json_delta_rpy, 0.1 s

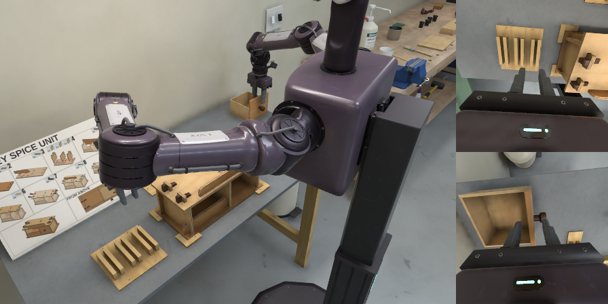R 566 -523 101, 0 0 -100, -98 17 0, 40. L 466 339 210, 0 0 -100, -19 -98 0, 26. Base. Camera -186 761 901, 47 -65 -60, -81 -58 -1

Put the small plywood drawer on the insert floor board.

{"right": {"position": {"x": -0.3, "y": 0.1, "z": -0.6}, "grip": 0.00}}
